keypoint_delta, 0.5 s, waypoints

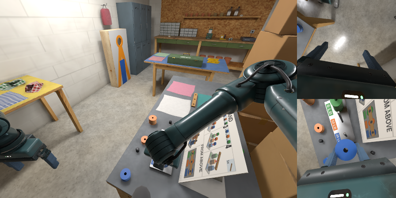R 60 451 232, 15 93 35, 92 0 -40, 54. L -388 417 187, 0 100 0, -100 0 -5, 110. Base. Head -3 35. Camera 1410, 0 58 81, 100 0 0

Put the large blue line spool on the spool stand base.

R523522547502498500493500504 L500500500 B500500500
